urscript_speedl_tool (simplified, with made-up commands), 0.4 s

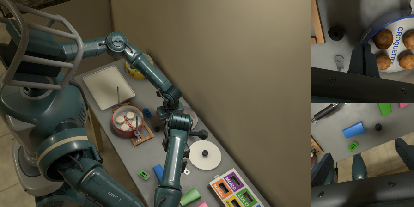R 107 968 502, 1 100 0, 33 0 -94, 110. L 109 1168 769, 0 100 0, 94 0 33, 2. Base. Camera 1214, 3 80 60, 100 -4 0

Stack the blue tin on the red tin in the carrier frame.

right: speedl(in_tool([0.000, 0.000, 0.000, 0.00, 0.00, 0.00]), a=5)
right: rq_move(0)
left: speedl(in_tool([0.001, 0.001, -0.106, 0.00, 0.00, 0.00]), a=5)
left: rq_move(254)
set_base([0.000, 0.000, 0.000])
